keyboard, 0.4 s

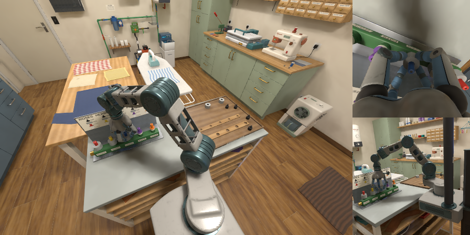R -290 610 449, 0 100 0, -100 0 -2, 35, tips 0 -27 157, 27 0 157, 0 27 157, -27 0 157. Base. Head -23 46. Camera 704, 0 72 70, 100 0 0

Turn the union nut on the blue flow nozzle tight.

> e32 x15
